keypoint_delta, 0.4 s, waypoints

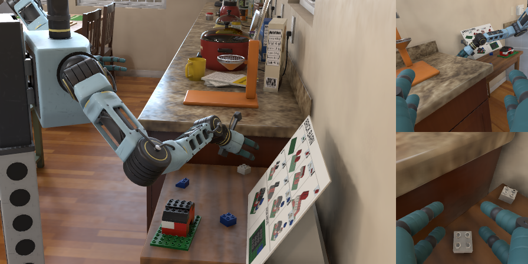R 173 603 1483, 59 53 60, 71 0 -70, 45, tips 18 -30 131, 19 31 131, -19 30 131, -19 -31 131. L -323 441 1844, 75 7 -65, -65 21 -73, 112, tips 19 66 131, 19 -66 131, -19 -66 131, -19 66 131. Base. Camera 682, 1 35 94, 100 -3 0

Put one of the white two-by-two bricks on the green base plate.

R501538499503500497496500504i500500500m500500500r500500500 L500500499500500500500499500 B500500500
